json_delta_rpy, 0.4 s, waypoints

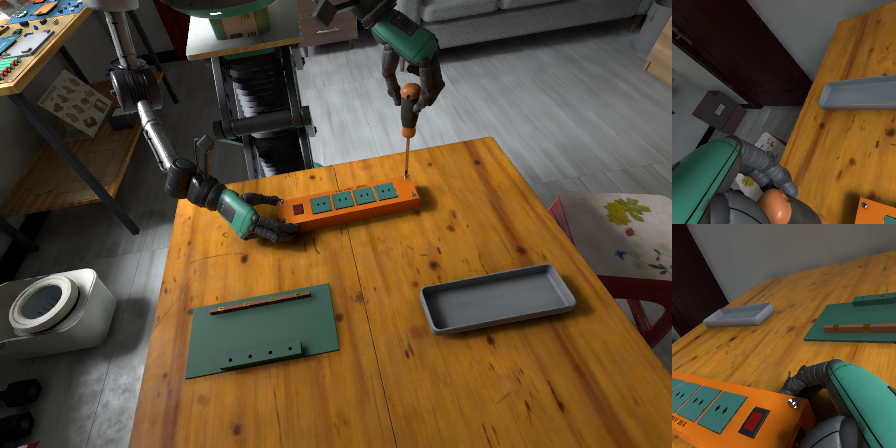R 468 48 704, -20 81 -55, 97 24 0, 68, tips 15 6 125, 24 90 125, 7 88 125, -10 43 56, -22 42 51. L 433 306 902, -2 6 -100, -63 -77 -3, 24, tips 14 -27 124, 23 -65 125, 6 -67 126, -10 -43 56, -21 -38 54. Base. Camera 961 143 1237, -64 0 -77, 13 99 -10

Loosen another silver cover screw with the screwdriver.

{"right": {"position": {"x": -0.1, "y": 0.1, "z": 0.2}, "rotation": {"roll": 0.0, "pitch": 0.0, "yaw": 0.1}, "grip": 0.56, "thumb": {"thumb_x": 2.6, "thumb_y": 30.3, "thumb_z": -4.0}, "index": {"index_x": -0.8, "index_y": -15.7, "index_z": -0.1}, "middle": {"middle_x": -0.2, "middle_y": -16.4, "middle_z": -2.7}, "ring": {"ring_x": -0.2, "ring_y": -0.6, "ring_z": -0.2}, "little": {"little_x": 0.5, "little_y": -0.4, "little_z": 0.3}}, "left": {"position": {"x": -5.6, "y": -0.2, "z": -0.5}, "rotation": {"roll": -0.7, "pitch": -0.7, "yaw": -51.4}, "grip": 0.10, "thumb": {"thumb_x": 3.0, "thumb_y": -27.2, "thumb_z": -9.2}, "index": {"index_x": -1.7, "index_y": 11.7, "index_z": -4.0}, "middle": {"middle_x": -0.5, "middle_y": 15.2, "middle_z": -6.0}, "ring": {"ring_x": -0.2, "ring_y": -0.1, "ring_z": -0.4}, "little": {"little_x": 0.8, "little_y": -0.1, "little_z": 0.2}}, "base": {"forward": -0.1, "left": -0.2, "turn_left": 0.0}}
